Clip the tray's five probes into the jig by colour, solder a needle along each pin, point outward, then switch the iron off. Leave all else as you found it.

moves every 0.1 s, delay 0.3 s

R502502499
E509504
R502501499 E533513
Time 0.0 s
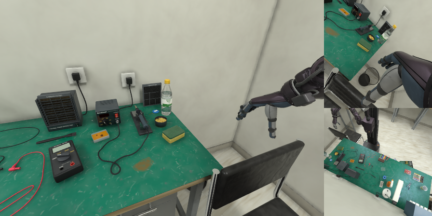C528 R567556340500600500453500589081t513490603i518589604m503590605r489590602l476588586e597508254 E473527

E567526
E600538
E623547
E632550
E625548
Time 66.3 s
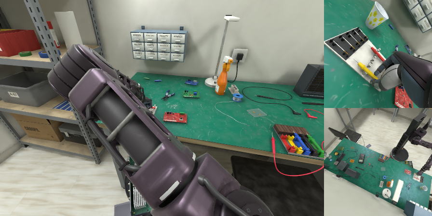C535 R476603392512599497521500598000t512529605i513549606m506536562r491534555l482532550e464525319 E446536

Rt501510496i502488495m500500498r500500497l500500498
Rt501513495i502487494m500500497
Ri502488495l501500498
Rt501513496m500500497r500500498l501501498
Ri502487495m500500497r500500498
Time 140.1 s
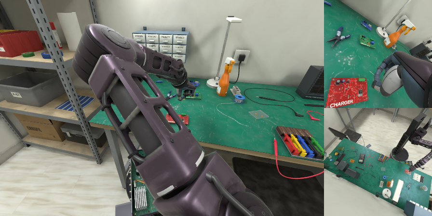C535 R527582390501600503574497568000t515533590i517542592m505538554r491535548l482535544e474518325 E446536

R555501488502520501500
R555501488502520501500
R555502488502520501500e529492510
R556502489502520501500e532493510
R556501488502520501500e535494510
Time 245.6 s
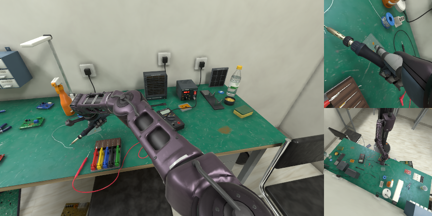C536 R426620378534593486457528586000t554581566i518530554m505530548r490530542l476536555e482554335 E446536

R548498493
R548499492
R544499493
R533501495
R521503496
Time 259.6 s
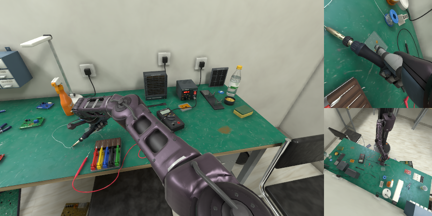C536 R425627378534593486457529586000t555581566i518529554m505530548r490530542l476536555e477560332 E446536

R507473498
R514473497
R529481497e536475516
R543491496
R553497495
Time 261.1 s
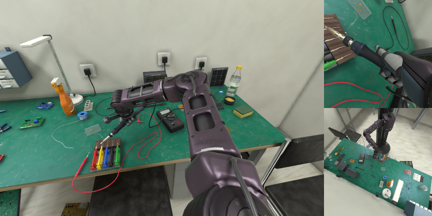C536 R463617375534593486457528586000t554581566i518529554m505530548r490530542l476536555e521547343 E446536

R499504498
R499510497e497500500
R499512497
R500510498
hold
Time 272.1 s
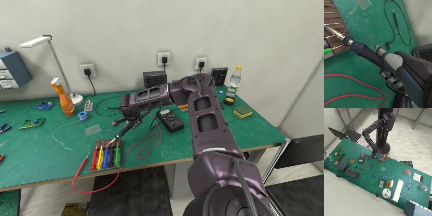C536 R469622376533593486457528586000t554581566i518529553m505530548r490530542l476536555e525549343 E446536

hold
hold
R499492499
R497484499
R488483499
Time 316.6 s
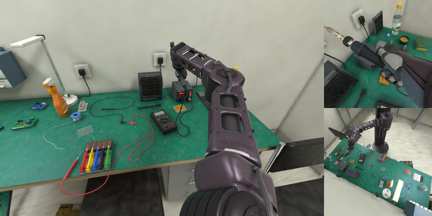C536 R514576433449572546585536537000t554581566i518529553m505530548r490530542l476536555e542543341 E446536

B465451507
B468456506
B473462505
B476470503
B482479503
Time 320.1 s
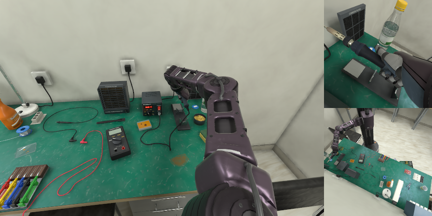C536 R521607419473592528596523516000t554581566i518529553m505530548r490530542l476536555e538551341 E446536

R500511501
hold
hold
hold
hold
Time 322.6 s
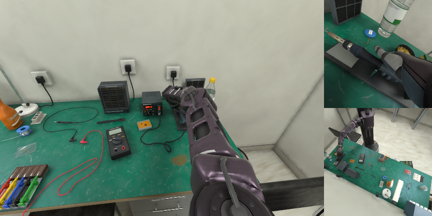C536 R522630418479595521597519512000t555580567i519562587m504557588r490556586l474552574e526561344 E446536

Rm499513504
Rm499511504
Rm499511505
R501504499r500503502
Rr500502502
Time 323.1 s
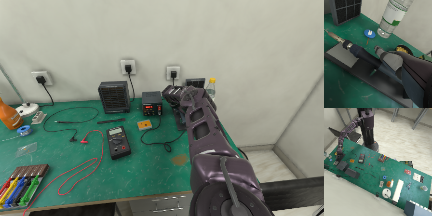C536 R522630418479595521598518512000t554580567i520568588m504570591r489568588l473557576e526561344 E446536

R500503498r500500501
R500503498m499509504
R500502497m499508504r500499500
Rm499507504r500497500
R499501497m499506503r500497499
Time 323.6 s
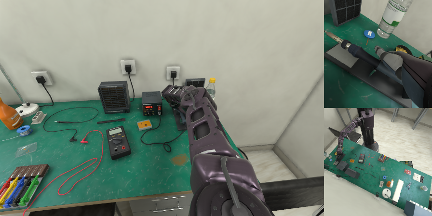C536 R522629418480596521598518512000t554580567i520568588m504573593r489570590l473557576e527560344 E446536

R499501497m498505503r500497499
R499500497m498503502
Rm498502502
R499501498m499501502
Rm499500501
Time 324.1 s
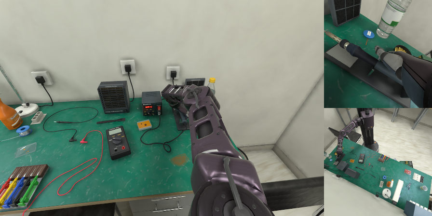C536 R521629417479595522598519512000t554580567i520568588m504575595r489567589l473557576e528559343 E446536

Rm499499501
Rm499498500
hold
Rm500498500
Rm500498500
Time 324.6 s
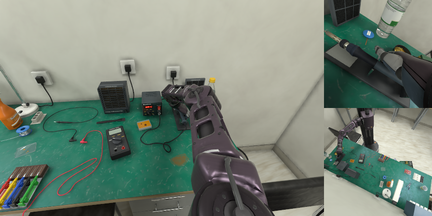C536 R521628416479595521597519512000t554580567i520568588m504574595r489566589l473557576e529559343 E446536

Rm500498500
Rm500498500
R499499499m500498499
R503496500
R507491500
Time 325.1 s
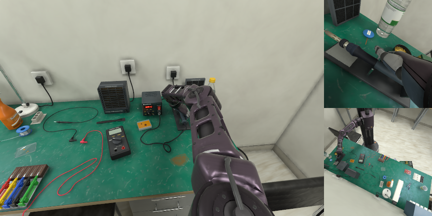C536 R521629416479595521597519512000t554580567i520568588m503572594r489566589l473557576e529559343 E446536

R509484500500499500500m501500500
R507478499
R504468499
R501462498
R500465498
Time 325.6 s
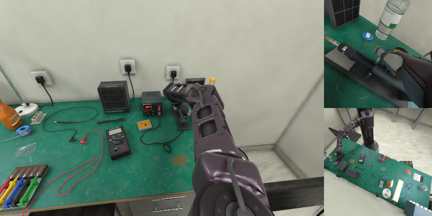C536 R523626416478595521597519512000t554580567i520568588m504570593r489566589l473557576e531557343 E446536

R500474499
R499486499
R499495499
hold
R500499499
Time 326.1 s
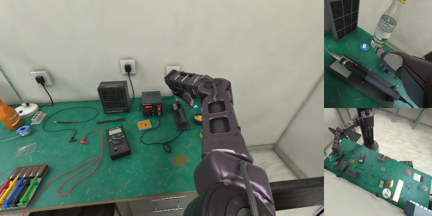C536 R524610417478595521597519513000t554580567i520568588m504570594r489566589l473557576e536551342 E446536

hold
Rt502498501i500500502m500501500
Rt510482512i499504510m500503503r500501501l500500501
Rt506456528i499513516m499506506r500507507l501504506
Rt482432535i498516513m499515510r500515512l502515511
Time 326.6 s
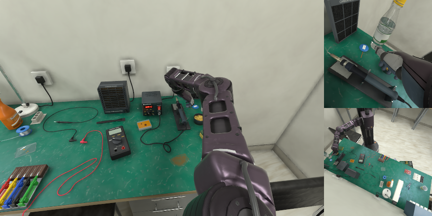C536 R524609417478595521597519513000t554580567i520568588m504570594r489566589l473557576e537551341 E446536

Rt452427525i499512506m499515508r501518511l502527508
Rm500509505r501514506l502527501
Rt471472499i500504500m500505502l502514498
Rr500505500
Rt495496498
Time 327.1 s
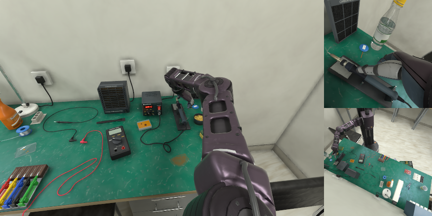C536 R524609417478595521597519513067t533507606i518586605m503587604r489583602l475579588e537551341 E446536

Rl501501500
R499497499t498509501i500493501m500495500r500495500l500497502
R498490501501499499500r500495500
R496480503502497498500i500493501r500495500l500497502
R494467505504496497500i500497500m500496500r500495500e497484499
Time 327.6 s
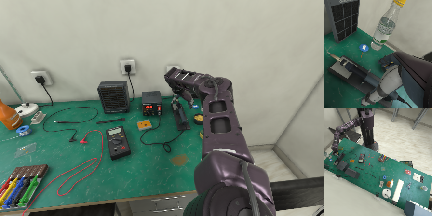C536 R524609417478595521597519513081t513490603i518589604m503590606r489590602l476588585e537551341 E446536

R492458507505494497500m500496500e494477500
R491451508505493496500i500501500m500501500r500497500l500496502e491474499
R491450509505493496500i499500500m500498500e489475497
R491452509505494496500i500499500m500498500e486478498
R492457508505494496500i500499500e488482497
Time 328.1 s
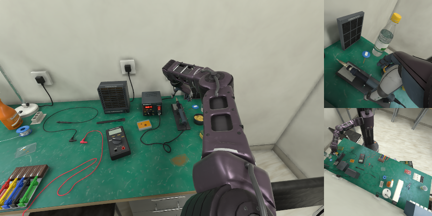C536 R522597419480595524597515519070t513499604i518580605m504583605r490582602l476585588e535545341 E446536

R494468505504496497500e491487498
R496478503503497498500
R498489501
hold
hold
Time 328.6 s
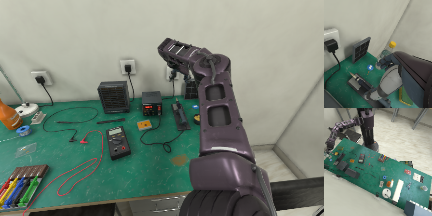C536 R518574424484594530595507531069t513499604i518580605m504581605r490581602l476581589e529534340 E446536

hold
hold
R499499498
R497500499500498500500
R491503500499493501500
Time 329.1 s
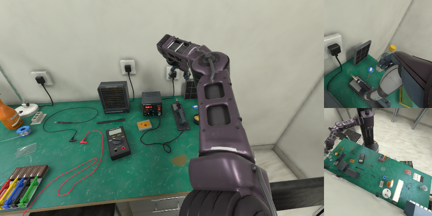C536 R518572425484594531595506532069t513499604i518580605m504581605r490581602l476581589e529534340 E446536

R484508501497487502500
R476513501496480503500
R467515501497474503500
R459517500498468504500
R452516498500463505500
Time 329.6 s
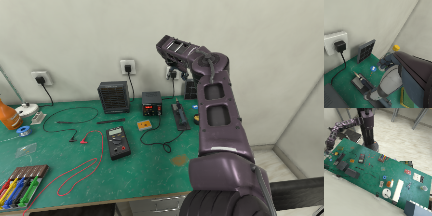C536 R514574425480594527591508540069t513499604i518580605m504581606r490581602l476581589e529535340 E446536

R448515495502458505500e502509502
R445512493506456505500e502509501
R443508491511454506500e502510502
R442502489516455507500
R444496487522457508500
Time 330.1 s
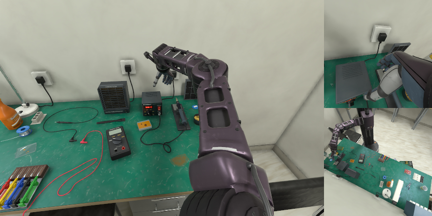C536 R492583424464593508553514583069t513499604i518580605m504581606r490581602l476581589e530539341 E446536

R449491486526461509500
R454487487530466510500e505514501
R460483488533474510500e504511501
R467481490535481510500e505512500
R475481492534489509500e506514500
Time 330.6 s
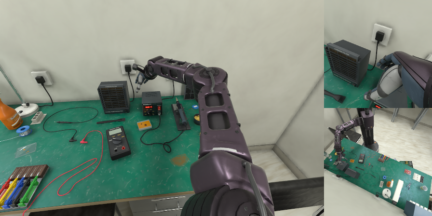C536 R462583419450586503475482595069t513499604i518580605m504581606r490581602l476581589e531546342 E446536

R484484495532496508500e504512501
R491486497529502506500e505512500
R499490500526509504500e505514500
R506494503522513501500e505512499
R510497504518514499500e503509500
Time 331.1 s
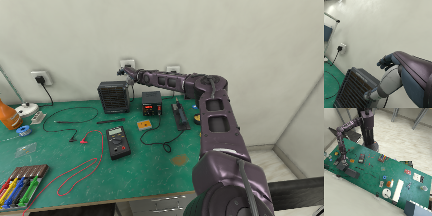C536 R448574417435567535462430561069t513499604i518580605m504581606r490581602l476581589e533551342 E446536

R512499505514514497500e502507500
R513501504511513496500e502506499
R512502503508512496500
R510502502505509496500
R506502500503506497500
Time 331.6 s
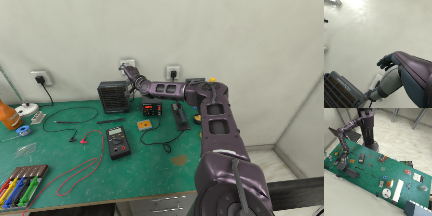C536 R452571421447550568472413542069t513499604i518580605m504581606r490581602l476581589e535555342 E446536

R503500499501503499500
R501500499
hold
hold
hold
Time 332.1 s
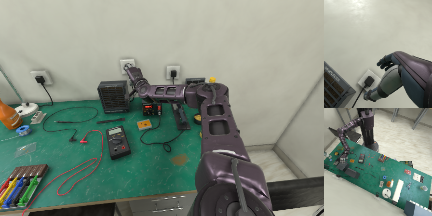C536 R456572422457547577473412539069t513499604i518580605m504581606r490581602l476581589e535555342 E446536

B499503494
B497510479
B494518461
B493522450
B493523449
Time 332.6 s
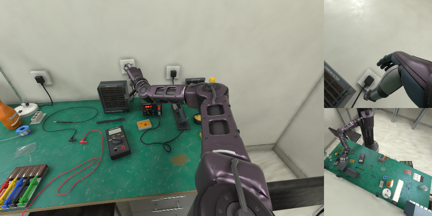C536 R456572422457548577473412540069t513499604i518580605m504581606r490581602l476581589e536555340 E446536

B494522455
B498516470
hold
hold
hold
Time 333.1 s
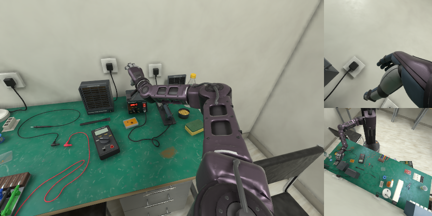C536 R461573421458548577472413540069t513499604i518580605m504581606r490581602l476581589e547555340 E446536

hold
hold
hold
hold
hold
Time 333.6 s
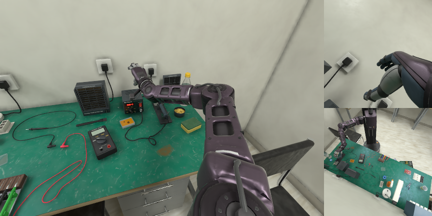C536 R463573422458548577473412540069t513499604i518580605m504581606r490581602l476581589e546556341 E446536

hold
hold
R502503501
R503509499498500500500
R506516498497501499500
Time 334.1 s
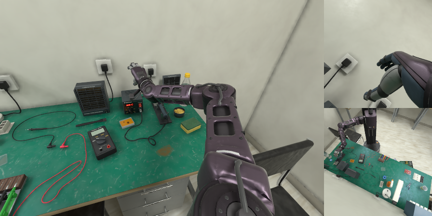C536 R462571422457547577473412539069t513499604i518580605m504581606r490581602l476581589e546556342 E446536

R508528498494502498500
R509536498492502497500
R509544497490502497500
R510547497490502497500
R511545498491502497500
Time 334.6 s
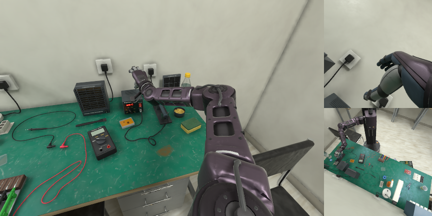C536 R464577421459551576473414543069t513499604i518580605m504581606r490581602l476581589e547557341 E446536

R510539498492502497500
R508530498493502497500
R505521498495502498500
R503511499
R502504500499500500500
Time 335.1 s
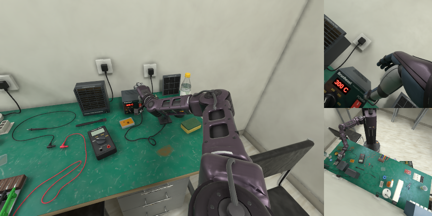C536 R469601419465566567470425558069t513499604i518580605m504581606r490581602l476581589e545561341 E446536

hold
hold
hold
hold
R502502501
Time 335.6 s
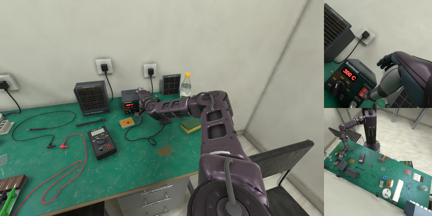C536 R469604419467568565469427561069t513499604i518580605m504581606r490581602l476581589e545562341 E446536

R503503501
R504504502
hold
hold
hold
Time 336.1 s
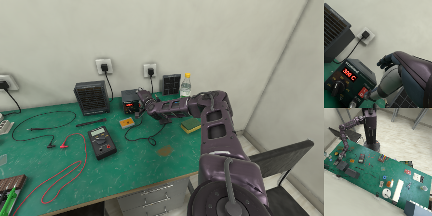C536 R469605419467568565469427561069t513499604i518580605m504581606r490581602l476581589e545562341 E446536

R500506505
R498512510
R496517515
R496517516e461511506
R497514515500501500500
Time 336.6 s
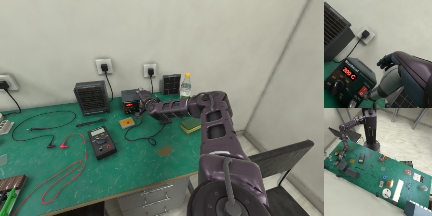C536 R469606421467568565469427561069t513499604i518580605m504581606r490581602l476581589e542563342 E446536

R498508512
R499504509
R500502508
R501502507
R500503507
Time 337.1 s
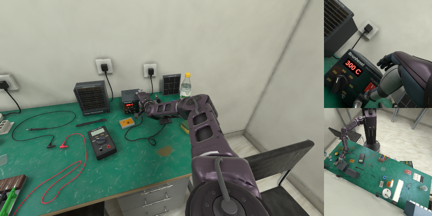C536 R467612428467568565470427561069t513499604i518580605m504581606r490581602l476581589e533567343 E446536

R500503507
R500503507
hold
R502502503t499505501
hold
